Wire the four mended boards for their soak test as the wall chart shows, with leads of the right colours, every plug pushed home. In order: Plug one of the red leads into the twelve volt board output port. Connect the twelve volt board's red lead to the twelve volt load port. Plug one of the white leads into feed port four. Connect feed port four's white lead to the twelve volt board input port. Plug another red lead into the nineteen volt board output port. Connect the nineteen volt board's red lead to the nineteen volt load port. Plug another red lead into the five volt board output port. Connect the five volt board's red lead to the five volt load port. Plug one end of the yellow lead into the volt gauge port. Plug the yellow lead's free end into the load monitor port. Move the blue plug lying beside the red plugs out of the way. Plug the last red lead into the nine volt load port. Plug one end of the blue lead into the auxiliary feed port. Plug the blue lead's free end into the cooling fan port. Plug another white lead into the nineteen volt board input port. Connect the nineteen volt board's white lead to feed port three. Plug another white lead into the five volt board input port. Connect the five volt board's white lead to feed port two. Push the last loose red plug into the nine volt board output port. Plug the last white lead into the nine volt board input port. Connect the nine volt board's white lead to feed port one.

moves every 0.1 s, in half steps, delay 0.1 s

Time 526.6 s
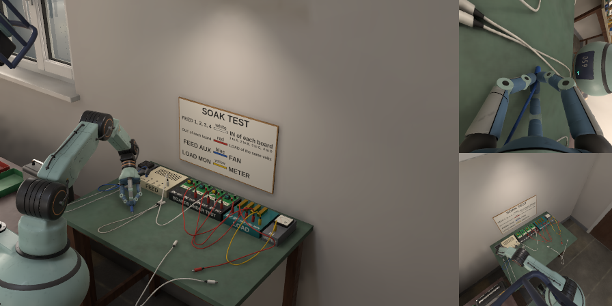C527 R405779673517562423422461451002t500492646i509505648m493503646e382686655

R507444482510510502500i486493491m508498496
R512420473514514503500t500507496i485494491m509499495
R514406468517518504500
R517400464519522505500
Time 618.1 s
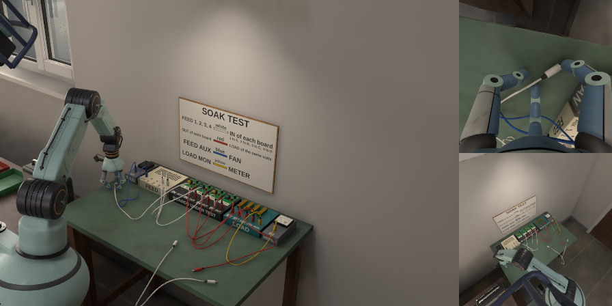C527 R380782709500600499582501557047t500479646i547527647m483509646e375660646

R500502500499500498500
hold
Ri499499500
R499500498i499500501
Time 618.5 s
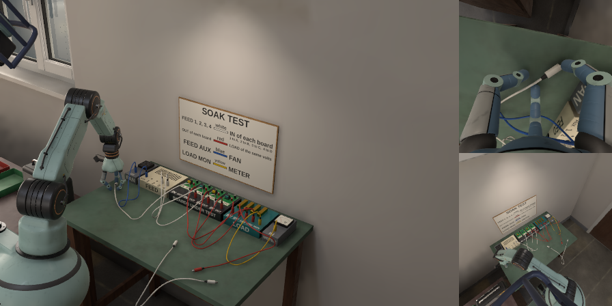C527 R380782708501600499582500557047t500479646i547527646m483509646e375661646

Rt500509501i498500502m507496501
Ri498500503
Rt500511499i497499502m508496499
Rt500508498m507496498
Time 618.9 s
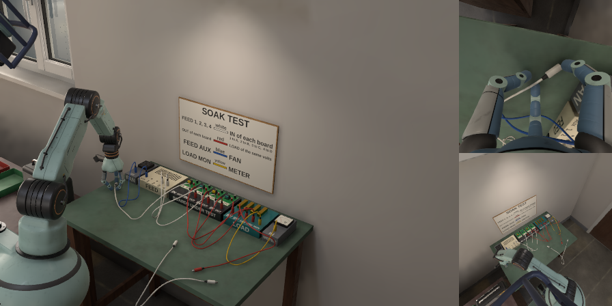C527 R380782708501600499582500557040t500486647i548528647m487507648e375660646

Ri496498499
Ri497498498
Ri499499498
Ri501500497
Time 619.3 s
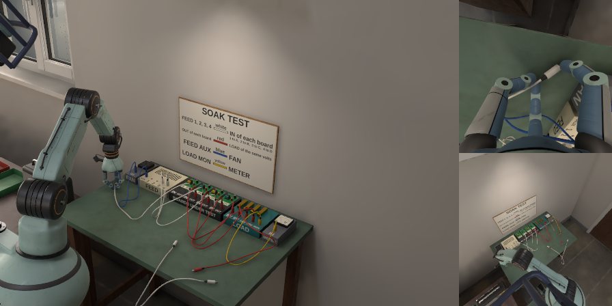C527 R380782708501600499582500557030t500493646i545526647m493504646e375660646

Ri503501498
Ri504502499
Ri502501501
Ri500500502
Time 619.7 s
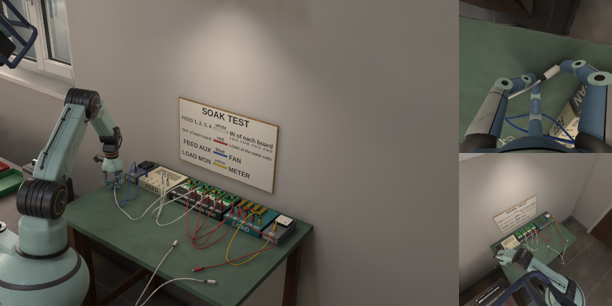C527 R380782708501600499582500557031t500493646i547527645m493504646e375661646

hold
R500500500504500500500
R499498498517500499500
R500496496527500497500
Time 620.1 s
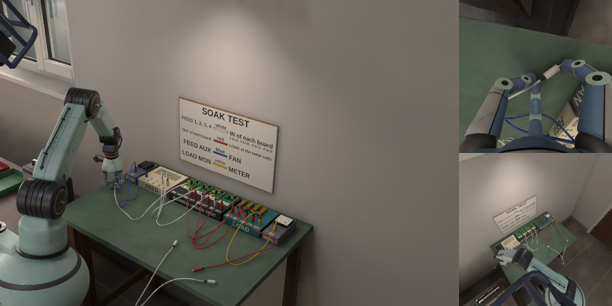C527 R380782708501600502582499557031t500493646i548527646m493504646e375660645

R499494494533500497500
R500496496537500499500
R500496496536500502500
R502496495533500501500
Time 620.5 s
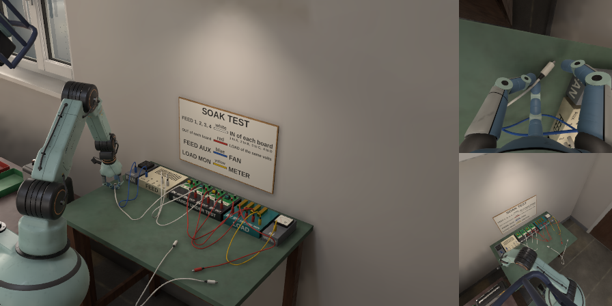C527 R380782708502596527582483555031t500493646i547527647m493504646e375652640

R501496493534500503500
R499498494535500505500
R500498496535498507500
R500500496535498507500
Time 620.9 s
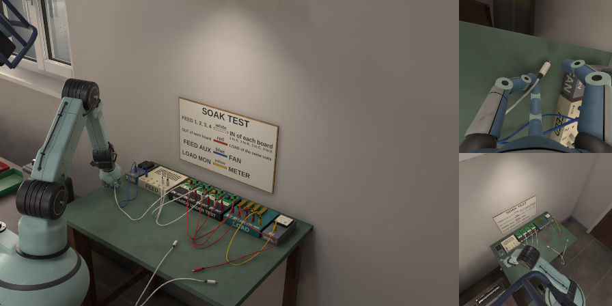C527 R380780708500586550582471549031t500493646i547527647m493504646e377649637

R500502496534498507500
R500504496534496507500
R502504495535496507500
R502502495533498505500
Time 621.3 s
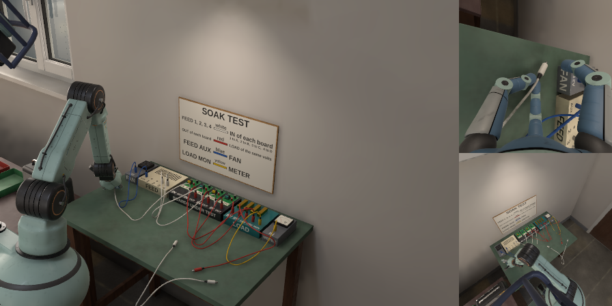C527 R380781707495571570583464542031t500493646i547527647m493504646e381652638

R501502497519498503500
R500500500507498501500
hold
R500500500
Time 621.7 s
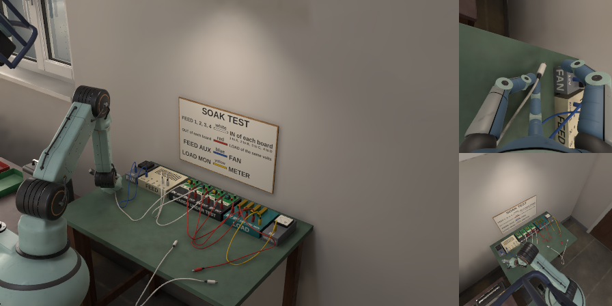C527 R380780707492561579583461539031t500493646i547527647m493504646e384657641

hold
Ri487493500
Ri491495502
Ri494497503
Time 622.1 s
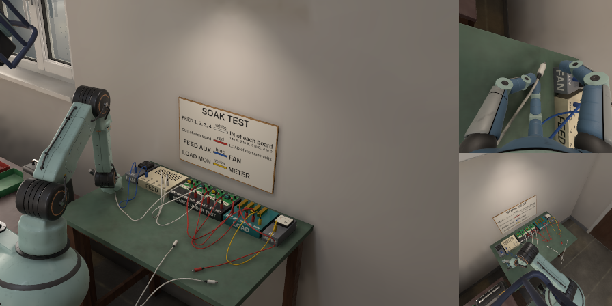C527 R380780707492561579583461539026t500493646i541524647m493504646e384657641

Ri494496503
Ri493496502
Ri491495501
Ri490495500
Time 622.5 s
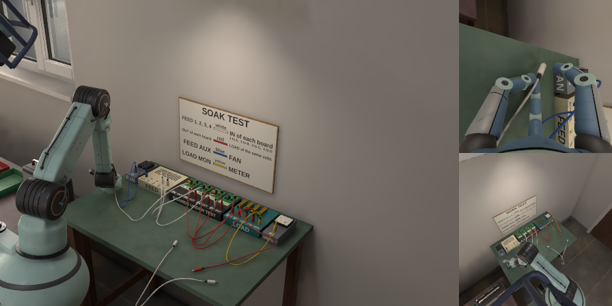C527 R380780707492561579583461539020t500493646i534520650m493504646e384657641

Ri490494500
Ri490494499
Ri490494499
Ri489494498
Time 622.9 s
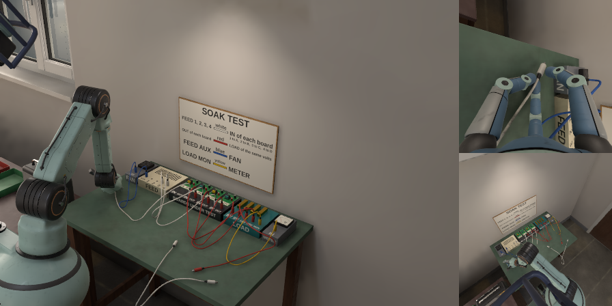C527 R380780707492561579583461539012t500493646i522513650m493504646e384657641

Ri489494497
Ri489494497
Ri491495497
Rt500502500i490494496m502499499
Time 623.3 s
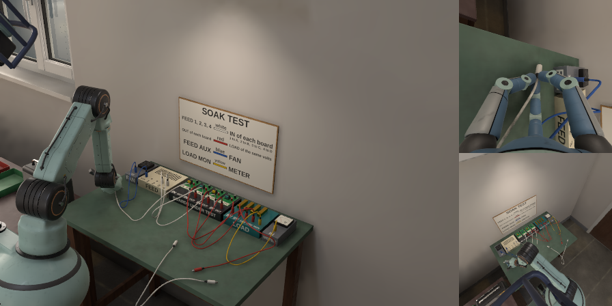C527 R380780707492561579583461539003t500493646i511507648m493504646e384657641

Rt500503500i489493495m503499498
Rt500504499m505498497
Rt500505498m506498496
Rt500505497m508498496
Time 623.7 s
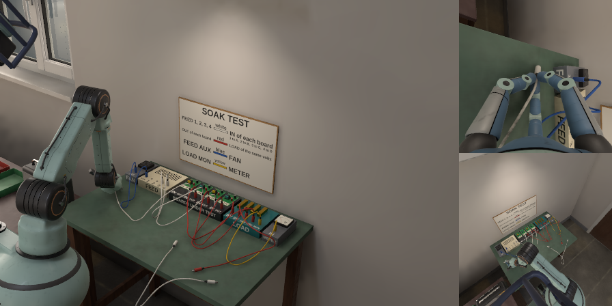C527 R380780707492561579583461539002t500493647i510506648m493503646e384657641

R500498500t500506496m509498495
R500492500
R500468500495502498500
R497438499488504497500
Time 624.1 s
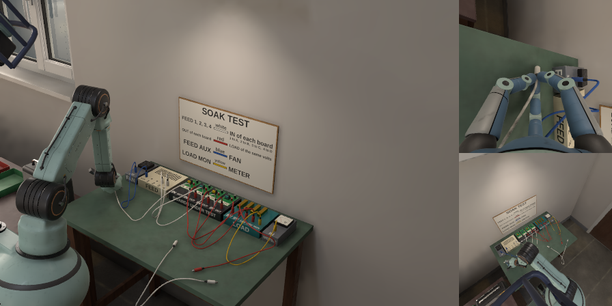C527 R380779707493562578584461539001t500493646i510506648m494503646e384656640

R497414497483506496500
R497402499482508495500
R500398500481510495500
R504394498481512497500
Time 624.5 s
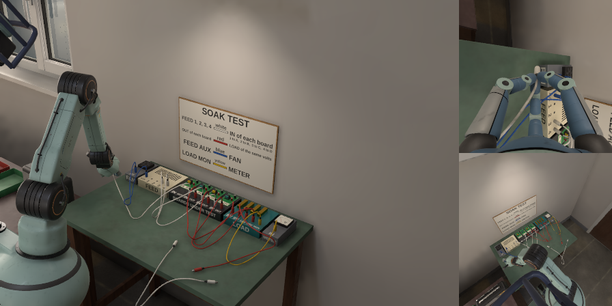C527 R380760706499571571584463539001t500493646i510506648m494503646e378640627

R519400494482516499500
R535410491481520502500
R554432488477524503500
R566458487476526504500
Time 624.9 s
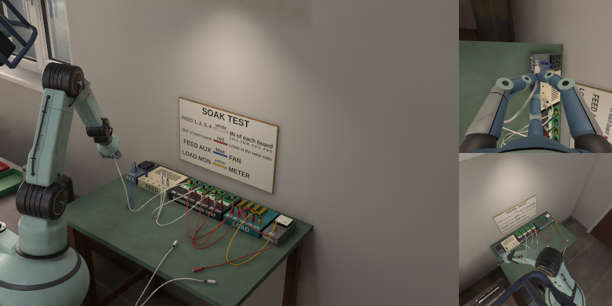C527 R385740704507580560589468533001t500493646i510506648m494504646e374627609

R575478492476528506500
R575494496476528506500
R574502505476526506500
R573508512477524508500
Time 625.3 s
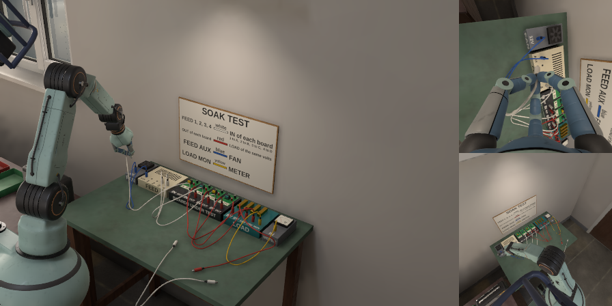C527 R401736702513590542596477519001t500493646i510506648m494504646e376627608

R571514524476524510500
R570520531476524510500
R565532535476524510500
R556542535477522512500
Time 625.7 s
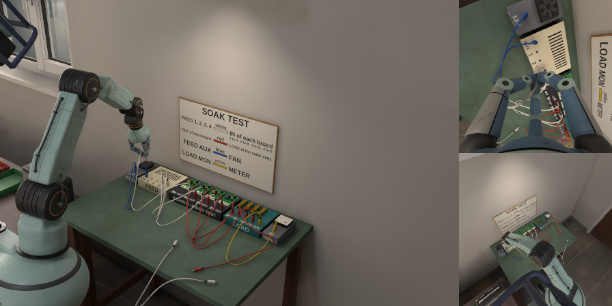C527 R417740707511597523599487504001t500493646i510506648m494504646e383635619

R543556529476518515500
R529562518476514515500
R516564511481510511500
R506560504490506507500
